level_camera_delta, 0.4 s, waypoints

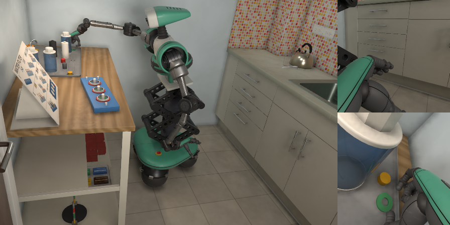R -680 663 2190, -1 100 1, -100 -1 9, 27, tips 16 18 106, 16 76 107, 6 43 74, -10 40 66, -21 39 59. L 319 1099 1578, 83 55 -8, -40 48 -78, 96, tips 15 12 123, 21 -106 124, 4 -106 125, -13 -107 122, -28 -104 102. Base. Camera 1532, 6 47 88, 99 -12 0

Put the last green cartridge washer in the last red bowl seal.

R499533496500499500501t500500500i500500500m500500500r500500500l499500500 L500500500 B500500500
